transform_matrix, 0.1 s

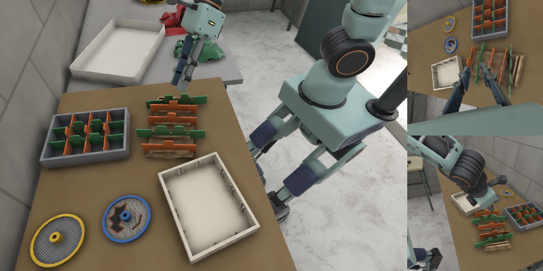R 461 -128 189, 52 25 -82, 1 -96 -29, 31. Camera 627 326 569, -29 -54 -79, -90 44 3
matrix: 0.854 0.015 0.520 0.461 -0.136 -0.958 0.251 -0.128 0.502 -0.286 -0.816 0.189; gripper: 0.031

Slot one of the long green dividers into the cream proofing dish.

matrix: 0.848 -0.120 0.516 0.485 -0.213 -0.969 0.124 -0.122 0.485 -0.215 -0.848 0.173
